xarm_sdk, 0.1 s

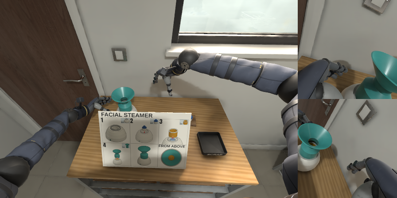R 620 -192 296, 0 0 -100, 91 41 0, 96, tips 15 -12 123, 23 106 124, 6 106 125, -10 40 66, -22 39 60. L 706 100 133, 1 -87 -49, -100 -1 0, 96, tips 15 7 124, 21 -103 125, 4 -104 125, -12 -104 122, -28 -102 103. Base. Head -12 45. Camera 130 -17 728, 69 -15 -71, -21 -98 0
right.set_servo_cartesian([620.1, -192.3, 296.5, 180.0, 0.0, 114.1])
right.set_gripper_position(850)
right.move_thumb(15.1, -12.3, 123.0)
right.move_index(23.2, 105.6, 124.3)
right.move_middle(5.9, 106.3, 125.3)
right.move_ring(-10.1, 40.4, 66.0)
right.move_little(-21.6, 39.4, 59.5)
left.set_servo_cartesian([706.0, 99.7, 133.4, 180.0, -60.9, -89.4])
left.set_gripper_position(848)
left.move_thumb(15.2, 7.3, 124.4)
left.move_index(21.0, -102.7, 125.1)
left.move_middle(4.0, -104.0, 125.3)
left.move_ring(-12.5, -103.9, 121.6)
left.move_little(-28.1, -102.3, 103.3)
base.move(0.0, 0.0, 0.0)
head.move(-12.1, 45.0)

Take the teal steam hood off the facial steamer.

right.set_servo_cartesian([620.1, -192.4, 296.6, 180.0, 0.0, 114.1])
right.move_thumb(14.9, -12.0, 123.1)
right.move_index(22.6, 105.7, 124.2)
right.move_middle(5.5, 106.3, 125.3)
right.move_ring(-10.1, 40.4, 65.9)
right.move_little(-21.4, 39.2, 60.0)
left.set_servo_cartesian([704.1, 65.1, 128.3, 180.0, -60.9, -89.5])
left.set_gripper_position(850)
left.move_thumb(15.1, 9.5, 124.2)
left.move_index(21.1, -103.1, 125.4)
left.move_middle(4.0, -103.7, 125.3)
left.move_ring(-12.5, -103.9, 121.5)
left.move_little(-28.1, -102.4, 103.2)
base.move(0.1, 0.0, 0.0)
head.move(-12.0, 44.9)
